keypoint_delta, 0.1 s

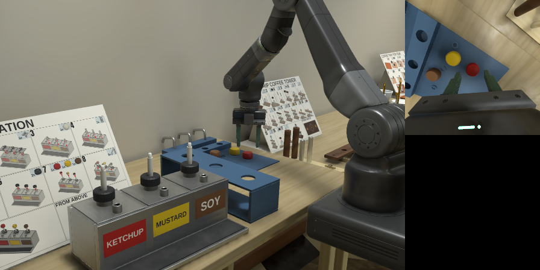R 164 445 1448, 0 100 0, 99 0 -12, 54. Base. Camera 503, 0 28 96, 100 -1 0

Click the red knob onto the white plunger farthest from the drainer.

R499519499 B500500500
